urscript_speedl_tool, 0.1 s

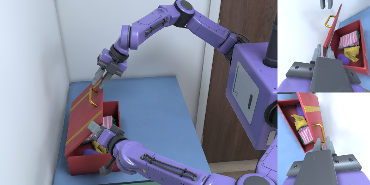R -157 587 913, -58 81 -6, -81 -58 -8, 19. L -156 666 757, -61 14 78, 56 77 30, 21. Base. Camera 890, -1 57 82, 100 2 0

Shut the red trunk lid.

speedl(in_tool([0.001, 0.006, 0.108, 0.00, 0.00, 0.00]), a=5) # right
rq_move(204) # right
speedl(in_tool([0.000, 0.000, 0.000, 0.00, 0.00, 0.00]), a=5) # left
rq_move(198) # left
set_base([0.000, 0.000, 0.00])
